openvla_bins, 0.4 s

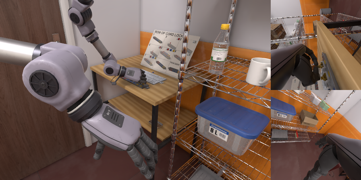R -25 146 382, 1 89 45, 100 3 -8, 96, tips 15 -12 123, 26 105 124, 5 106 125, -16 106 122, -40 102 103. L 54 -54 1070, 66 19 73, -70 -19 69, 0, tips 15 -37 108, 21 -53 110, 5 -44 68, -12 -41 60, -27 -39 55. Base. Camera 1273, -1 -89 -45

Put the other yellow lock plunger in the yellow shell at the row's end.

128 128 128 128 128 128 255 128 128 128 128 128 128 128 128 128 128 128 128 128 128 128 128 130 129 128 128 128 0 127 130 129 128 126 129 128 128 128 128 128 128 128 128 128 128 128 128
